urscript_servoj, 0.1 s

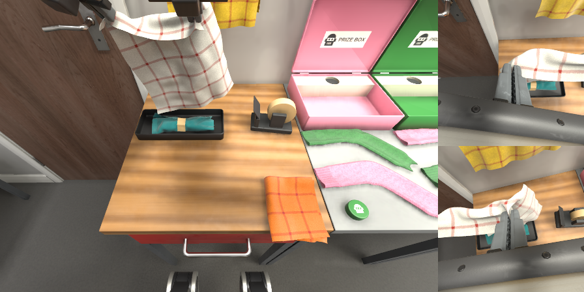R joints 113 8 -90 93 -112 88 86, 511 44 1124, 71 1 -70, 1 -100 0, 3. L joints 106 53 -81 117 -113 85 49, 510 200 1127, 71 0 -70, -18 -97 -19, 3. Torso joints 384. Base. Head 0 52. Camera 115 0 1250, 62 0 -79, 0 -100 0
servoj([1.9763, 0.1388, -1.5722, 1.6314, -1.9553, 1.5312, 1.4947]) # right
rq_move(249) # right
servoj([1.8519, 0.9215, -1.4145, 2.0420, -1.9644, 1.4852, 0.8514]) # left
rq_move(249) # left
set_torso([0.384])
set_base([0.000, 0.000, 0.0000])
set_head([0.0004, 0.9076])

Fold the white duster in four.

servoj([1.9971, 0.1340, -1.5374, 1.6940, -1.9011, 1.5928, 1.5428]) # right
rq_move(255) # right
servoj([1.8758, 0.9630, -1.3823, 2.1190, -1.8944, 1.5449, 0.8738]) # left
rq_move(246) # left
